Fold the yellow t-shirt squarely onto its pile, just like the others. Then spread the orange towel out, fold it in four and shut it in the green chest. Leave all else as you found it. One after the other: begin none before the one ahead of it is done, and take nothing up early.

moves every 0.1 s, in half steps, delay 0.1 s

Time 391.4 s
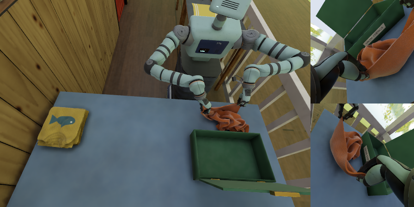C557 R582694365500600500572500431001t512535603i517548604m504549604e504663419 L641693376500600500498500600000t512469606i517458605m502458606e713638417

R488456516500528500500 L496462500500504500500
R485458516500528500500 L496462500500504500500
R485458516500528500500 L497462498
R484458518500528500500 L495460497500502500500
R483460520500528500500 L494460498500504500500
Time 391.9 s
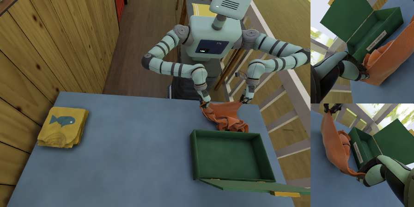C557 R578683369500600500551500414001t511535602i517548604m504549604e500653420 L640683375500600500501500600000t512469606i517458605m502458606e713633418

R481462519500528500500 L494460498500504500500
R481462519502528501500 L496462500500504500500
R484468518502524501500 L496466500
R485474516500520500500 L496472500500502500500
R490480512500516500500m500494498 L497476501
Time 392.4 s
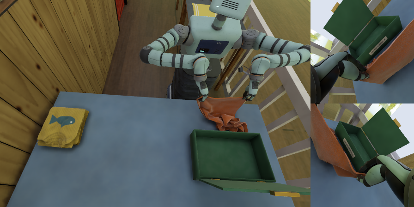C557 R573674373500600500528500404000t511535602i517547604m504549604e498643422 L638674374500600500504500600000t512469606i517458605m502458606e712628418

R492484509500510500500 L497482501
R496490507500506500500
hold
hold
Rt504516493
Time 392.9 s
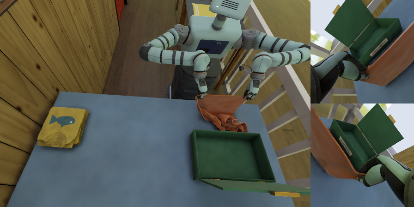C557 R572672375500600500521500402000t511535602i517547604m504548605e497639423 L638671374500600500505500600000t512469606i517458605m502458606e711627418

L501496503
hold
Ri500488495
hold
hold
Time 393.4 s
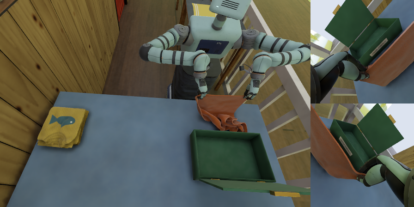C557 R572672375500600500521500402000t512535602i518547604m504548605e497639423 L638671374500600500505500600000t512469606i517458605m502458606e711627418

hold
hold
hold
hold
hold
